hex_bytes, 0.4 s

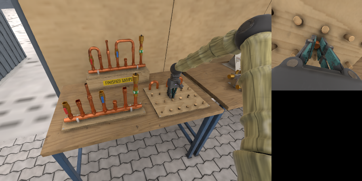R 284 632 783, 0 100 0, -96 0 -27, 15. Base. Head -14 37. Camera 651, 0 60 80, 100 0 0

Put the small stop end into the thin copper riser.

8027FF75D800800800FFF800800800800800
